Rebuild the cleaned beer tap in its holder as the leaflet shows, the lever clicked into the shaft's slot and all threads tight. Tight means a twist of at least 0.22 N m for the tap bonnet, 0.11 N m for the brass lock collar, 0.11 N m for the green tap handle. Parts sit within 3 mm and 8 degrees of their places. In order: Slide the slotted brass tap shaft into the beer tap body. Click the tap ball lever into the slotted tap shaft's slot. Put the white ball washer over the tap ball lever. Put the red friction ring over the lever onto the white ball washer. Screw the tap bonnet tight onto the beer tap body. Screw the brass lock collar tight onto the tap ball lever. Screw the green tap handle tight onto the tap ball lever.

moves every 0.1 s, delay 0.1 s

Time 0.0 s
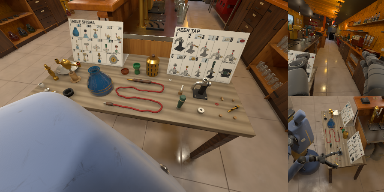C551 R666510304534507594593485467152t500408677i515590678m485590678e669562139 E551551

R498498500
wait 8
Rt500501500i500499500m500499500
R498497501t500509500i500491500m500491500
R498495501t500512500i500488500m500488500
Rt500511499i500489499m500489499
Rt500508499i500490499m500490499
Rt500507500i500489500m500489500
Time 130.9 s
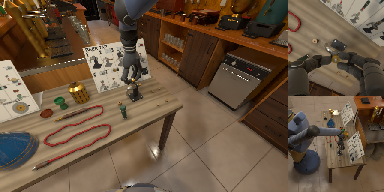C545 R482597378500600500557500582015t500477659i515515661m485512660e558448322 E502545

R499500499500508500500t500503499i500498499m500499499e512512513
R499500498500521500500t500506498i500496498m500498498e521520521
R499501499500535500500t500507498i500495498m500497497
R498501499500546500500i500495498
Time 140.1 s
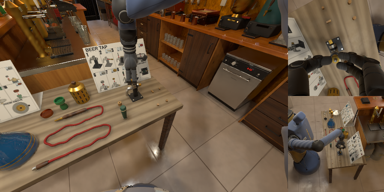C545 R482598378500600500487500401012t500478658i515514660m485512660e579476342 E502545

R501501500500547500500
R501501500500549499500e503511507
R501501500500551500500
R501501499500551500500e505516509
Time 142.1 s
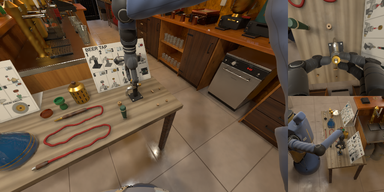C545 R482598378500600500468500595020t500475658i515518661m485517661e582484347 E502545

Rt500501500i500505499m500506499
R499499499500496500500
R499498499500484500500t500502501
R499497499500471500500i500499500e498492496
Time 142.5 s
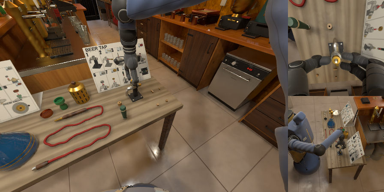C545 R482598378500600500460500591025t500476658i515523660m485523660e582484346 E502545

R499497499500460500500i500499500
R500498499500453500500e495487493
R500499499500450500500
R499499499500449500500
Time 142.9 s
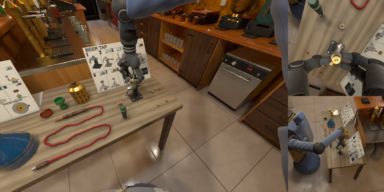C545 R482598378500600500413500549024t500476659i515522660m485523660e580478343 E502545

R499499499500449500500e494487493
R499499500500450500500
R499498499500449500500e492485492
R500499499500449500500
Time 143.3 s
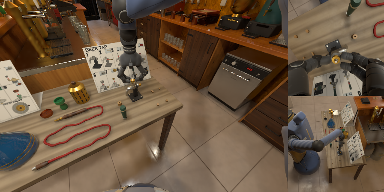C545 R482598378500600499403500478024t500476659i515522660m485523660e577472340 E502545

R499499499500450500500e492486491
R500499499500449500500
R499498499500449500500
R499498499500450500500e490486491
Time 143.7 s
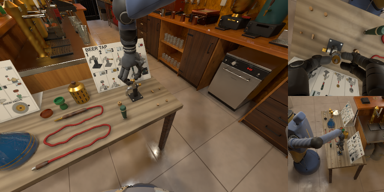C545 R482597378500600499443499418024t500476659i515522660m485523660e574466336 E502545

R499500499500450500500
R499499499500449500500e488485490
R499499499500447500500
R500498499500447500500e487485488
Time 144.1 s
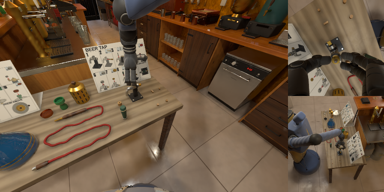C545 R482598378500600500513499401024t500476659i515522660m485523660e568459332 E502545

R500499499500447500500
R499499500500447500500e486486488
R499499499500447500500
R499498499500447500500e485487488
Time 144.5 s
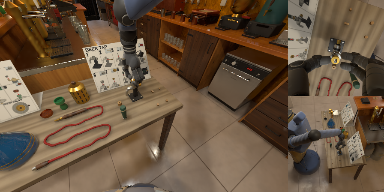C545 R482598378501600500578499438024t500476659i515522660m485523660e562453326 E502545

R499498499500447500500
R499499499500446500500e483488488
R500499499500447500500
R500499499499447500500e482488487
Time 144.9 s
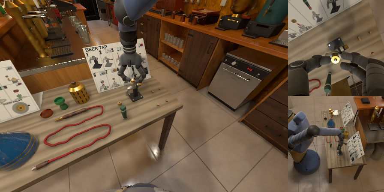C545 R482598378501600500599499510025t500476659i515522660m485523660e555447320 E502545

R499499499499447500500
R499499499500451500500i500495500m500495500e489495493
R500499499500459501500e508505506
R500499499500470501500i500495500m500495500e519512514
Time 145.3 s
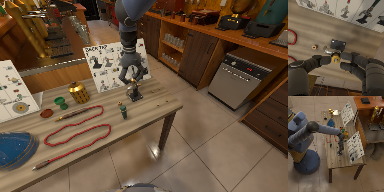C545 R482598378500600500570500572021t500476659i515519660m485520660e552444317 E502545

R500499500500483500500i500495500m500495500e516512515
R499499499500492499500i500495500m500495500
R498498499i500495500m500495500
R498499498500500500500i500500499m500495500
